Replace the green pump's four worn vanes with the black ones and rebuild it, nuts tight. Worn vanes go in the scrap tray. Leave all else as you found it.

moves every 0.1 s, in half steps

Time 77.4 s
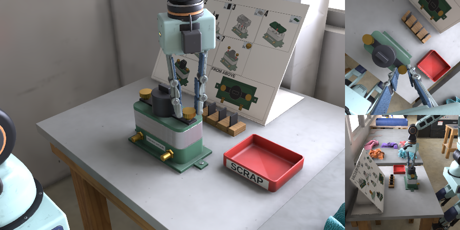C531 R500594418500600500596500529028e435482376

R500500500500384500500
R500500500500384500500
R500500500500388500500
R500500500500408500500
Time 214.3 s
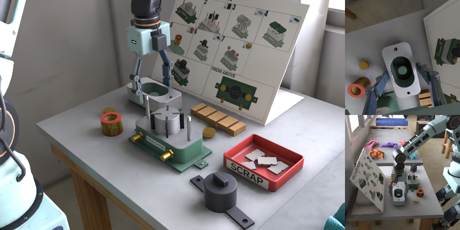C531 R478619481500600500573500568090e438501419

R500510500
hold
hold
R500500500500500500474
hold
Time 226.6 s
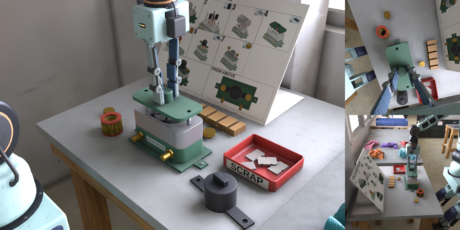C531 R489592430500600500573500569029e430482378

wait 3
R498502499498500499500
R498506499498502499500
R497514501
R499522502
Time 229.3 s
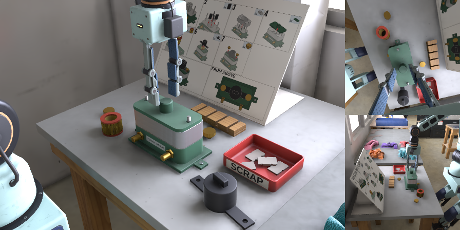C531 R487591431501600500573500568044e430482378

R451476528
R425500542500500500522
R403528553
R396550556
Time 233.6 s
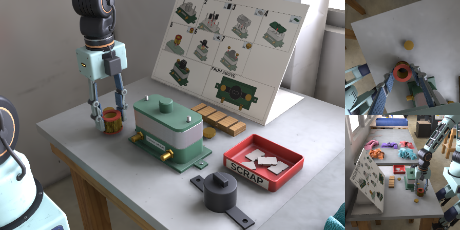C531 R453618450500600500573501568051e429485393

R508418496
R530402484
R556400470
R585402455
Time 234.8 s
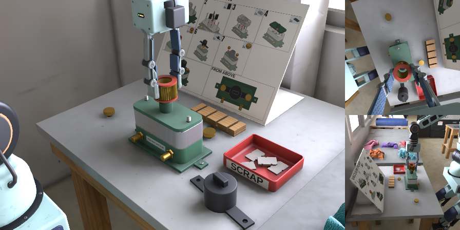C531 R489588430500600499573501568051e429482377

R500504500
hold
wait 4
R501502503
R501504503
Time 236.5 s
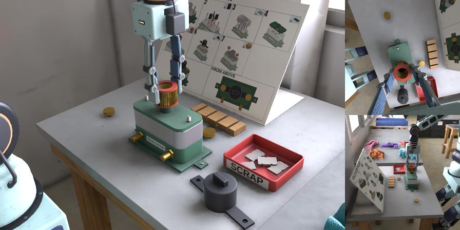C531 R489591430500600499573501568051e430482378

R500522500
R500522500
R500518500
R500510500
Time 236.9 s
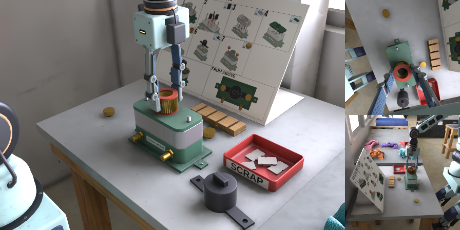C531 R489596430500600499573501568051e432482380

R500504500
hold
hold
R500500500500500500515
hold
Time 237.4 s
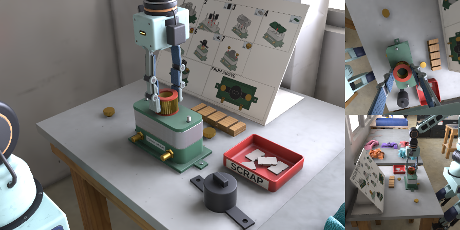C531 R489596430500600499573501568051e432482380

hold
hold
R500494500
R500484500
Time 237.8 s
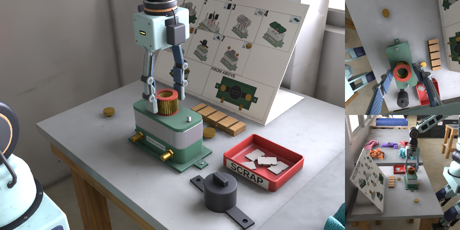C531 R489595430500600499573501568066e431482380

R501466498
R502446497
R509446482
R523466458500504500500
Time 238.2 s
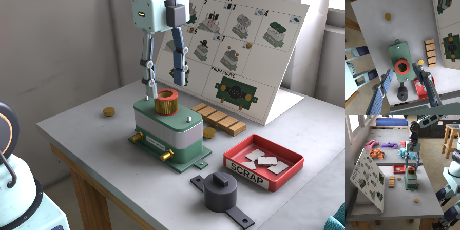C531 R490586429500600500573500568066e429481375

R537486429499508502462
R550498406500510500500
R556514393500510500500
R559532388500510500500
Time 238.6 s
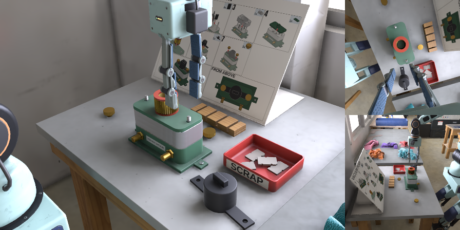C531 R500585410500600500578500563042e429481371

R559554393498510499500
R552572403498510499500
R544576419498508499500e548512536
R529566445498506499500
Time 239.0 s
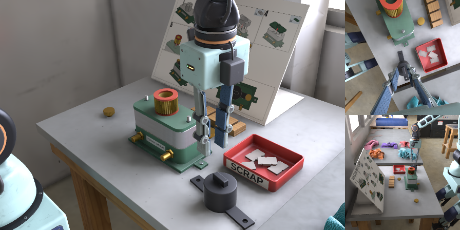C531 R511599388499600500582501557028e438483376

R515546469
R506524487499502497500
R501510498
hold
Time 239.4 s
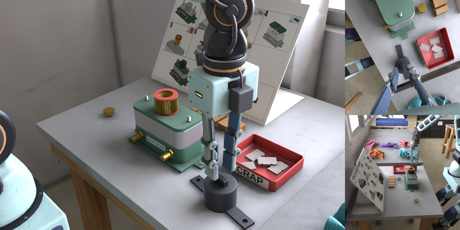C531 R513606384500600500583500556028e442484379

hold
hold
hold
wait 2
R502506501
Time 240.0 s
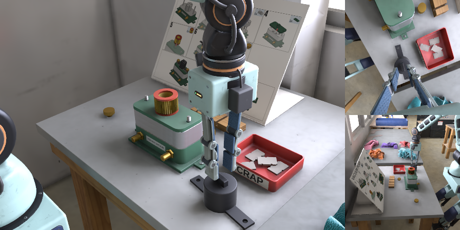C531 R513606384500600500583500556028e442484379

R501514503
R499524502
R500530500
R500524500
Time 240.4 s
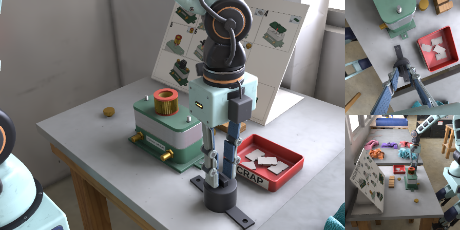C531 R513611385500600500583500556028e445485381

R500512500
R498504499
hold
hold
R500502500500500500472
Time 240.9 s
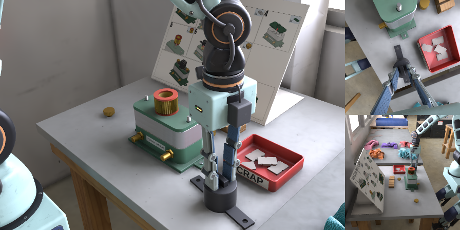C531 R513612384500600500583500556028e446486381

hold
hold
hold
hold
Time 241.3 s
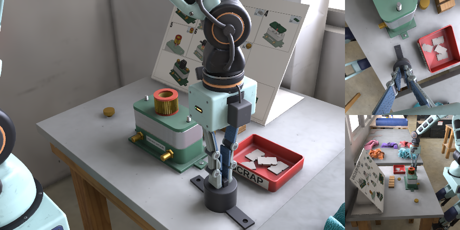C531 R513612384500600500583500556011e446486381

hold
hold
hold
R500492500
R500478500
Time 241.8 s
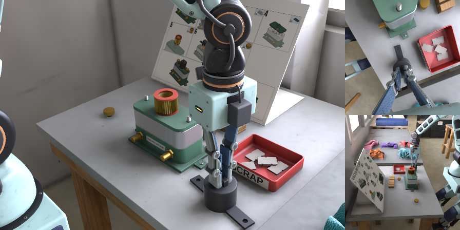C531 R513612384500600500583500556011e445486381

R500454500
R501430503
R496416509
R488410521499498502500
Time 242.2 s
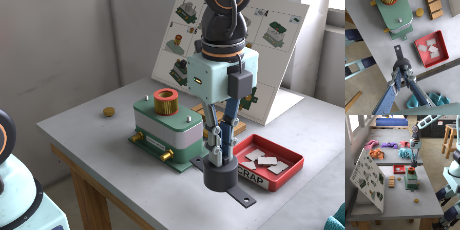C531 R513598385501600500583500556011e437483375

R476408547499494502500
R463410571499492502500
R451418590499492502500
R446430601501490503500
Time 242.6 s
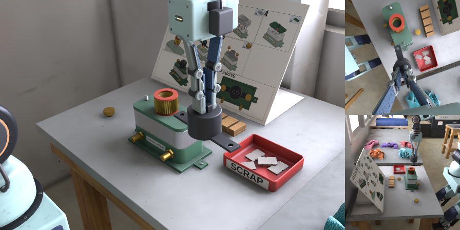C531 R507580397501600499581500559011e427481368

R445456605502488501500
R445480605502488501500
R448494597502490501500
R457502580502492501500
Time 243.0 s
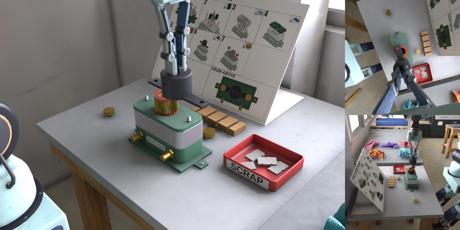C531 R494571421501600499575500566011e426481369

R470514557502494501500
R481522536
R489522517
R497516505
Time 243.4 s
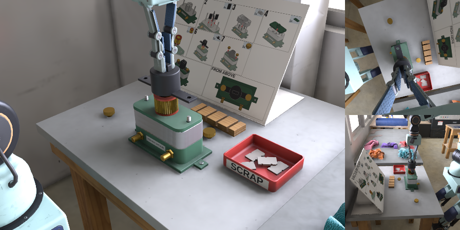C531 R489575430500600499573500568011e427481373

R500508500500498500500
hold
R500498500500500500500
hold
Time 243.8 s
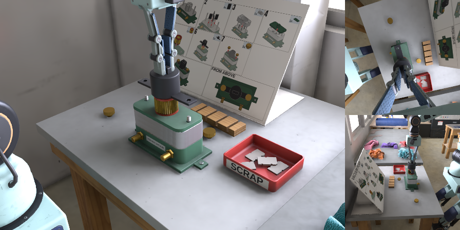C531 R489576430500600499573500568011e427481373

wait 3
R500500500
hold
hold
R500502500
R501504503499500502500
R501508503
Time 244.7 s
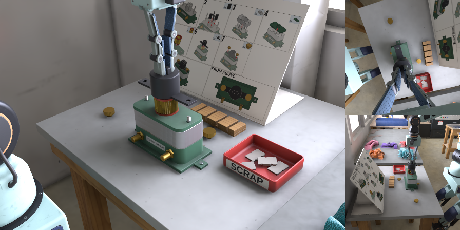C531 R489577431499600499573501568011e427481374

R500510500
R499510497
R500506500
R500504500
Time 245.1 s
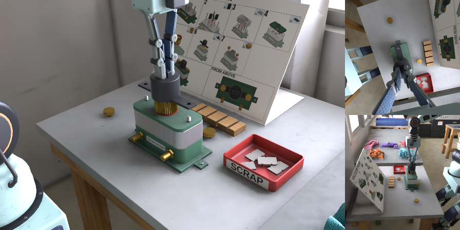C531 R489579431499600499573501568011e428481374

hold
hold
hold
R500502500
R499506497502498501500
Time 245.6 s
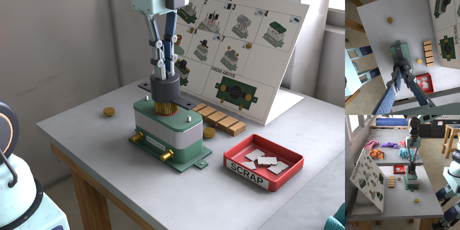C531 R489579430499600499573501568011e428481374

R499516497
R501524498501500498500
R500528500
R499526502
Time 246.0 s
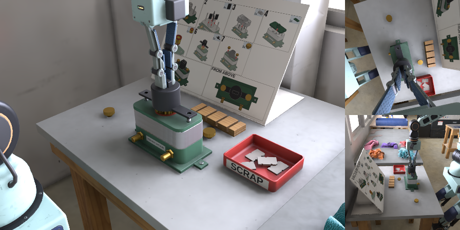C531 R489585430500600500573500569011e428481375

R500522500
R500518500
R500510500
R500508500
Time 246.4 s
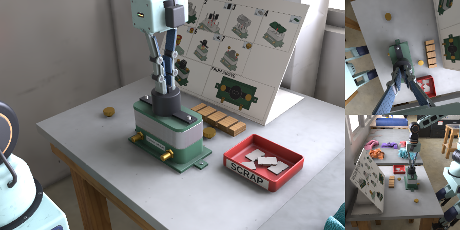C531 R489587430501600499573500569011e429482376

hold
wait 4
R498506499
R497506498
R494506498
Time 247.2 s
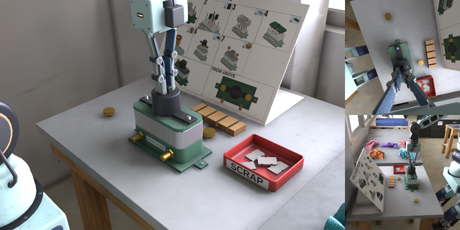C531 R489587430501600499572500569011e429482376

hold
hold
R498504499
hold
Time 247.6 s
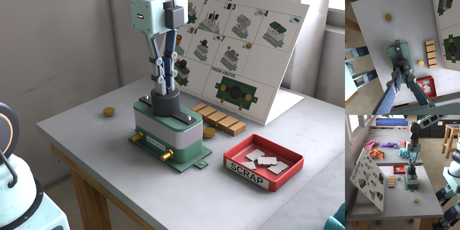C531 R488588430500600501573500569011e429482376

hold
R498504499
R498506499
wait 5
R501506498
R502506497
hold
R505506496
R502506497
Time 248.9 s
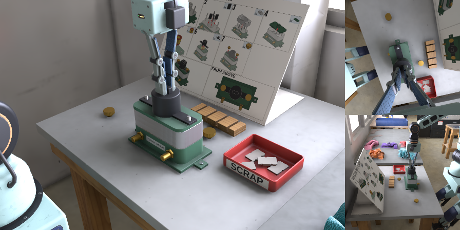C531 R489588430500600500572500569011e429482376

R500506500
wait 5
R497506501
hold
R496504502
R495506504
R496506502
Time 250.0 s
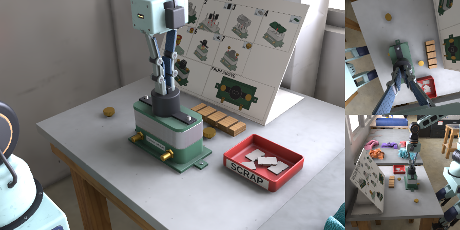C531 R488588430500600500573500569011e429482376

R498506499
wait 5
R502506501
R504506501
R507504500
hold
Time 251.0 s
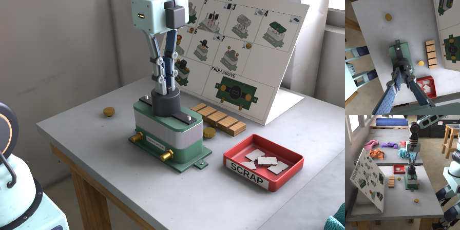C531 R489588430500600500573500569011e430482377

R503506499
R497506501
R496506499
hold
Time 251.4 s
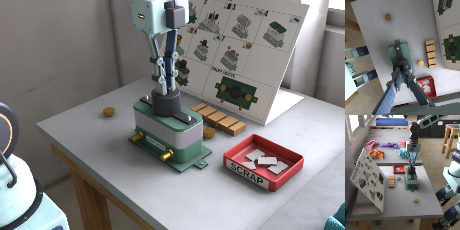C531 R489588430500600500573500569011e429482376

R497506501
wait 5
R496506499
R493506500
R490504501
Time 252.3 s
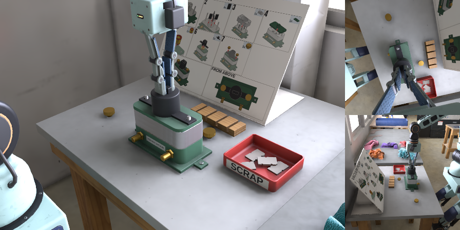C531 R488588430500600501573499569011e429481376

hold
R494506501
R500506500
hold
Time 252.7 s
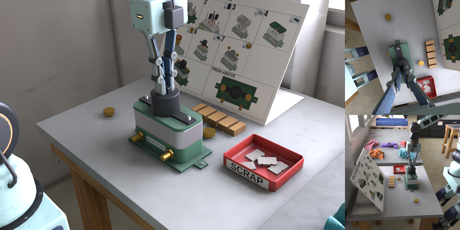C531 R488588430500600501573500568011e429481376

R500506500
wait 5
R499506497
R499506494
R498504492
